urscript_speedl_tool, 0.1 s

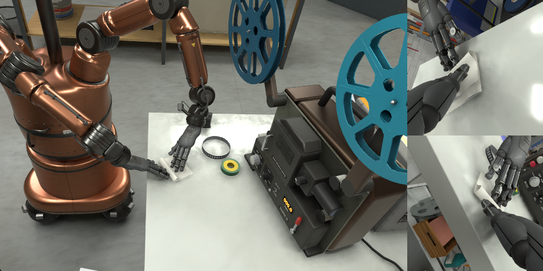R -113 826 651, 2 99 -13, 96 1 28, 25, tips 47 87 62, 23 121 81, 3 128 85, -14 122 81. L 35 822 771, 17 99 -4, 47 -5 88, 24, tips 47 -87 63, 23 -121 81, 3 -128 86, -15 -121 82. Camera 1579, 7 68 73, 99 -11 0

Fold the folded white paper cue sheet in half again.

speedl(in_tool([0.000, 0.000, 0.000, 0.00, 0.00, 0.00]), a=5) # right
rq_move(175) # right
set_thumb([0.000, 0.000, 0.000]) # right
set_index([0.000, 0.000, 0.000]) # right
set_middle([0.000, 0.000, 0.000]) # right
set_ring([0.000, 0.000, 0.000]) # right
speedl(in_tool([0.006, -0.009, -0.004, 0.00, 0.00, 0.00]), a=5) # left
rq_move(180) # left
set_thumb([0.000, 0.000, 0.000]) # left
set_index([0.000, 0.000, 0.000]) # left
set_middle([0.000, 0.000, 0.000]) # left
set_ring([0.000, 0.000, 0.000]) # left
